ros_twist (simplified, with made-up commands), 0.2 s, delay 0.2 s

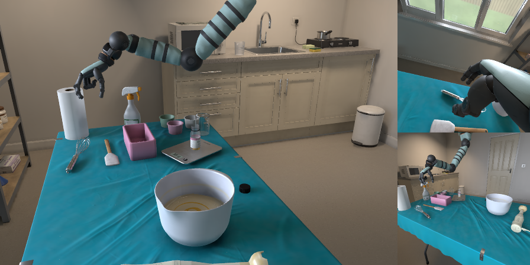R 548 -350 277, 24 27 -93, 75 -66 0, 60, tips 15 9 124, 24 84 126, 5 84 125, -11 40 66, -27 38 59. Base. Camera 1147 774 606, -68 -63 -38, -68 73 -1

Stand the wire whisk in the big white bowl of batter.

twist: {linear: {x: 0.000, y: 0.000, z: 0.000}, angular: {x: 0.00, y: 0.00, z: 0.00}}
gripper: {position: 0.061}
thumb: {thumb_x: 0.000, thumb_y: 0.000, thumb_z: 0.000}
index: {index_x: 0.000, index_y: 0.000, index_z: 0.000}
middle: {middle_x: 0.000, middle_y: 0.000, middle_z: 0.000}
ring: {ring_x: 0.000, ring_y: 0.000, ring_z: 0.000}
little: {little_x: 0.000, little_y: 0.000, little_z: 0.000}
cmd_vel: {linear: {x: 0.014, y: -0.032}, angular: {z: 0.03}}
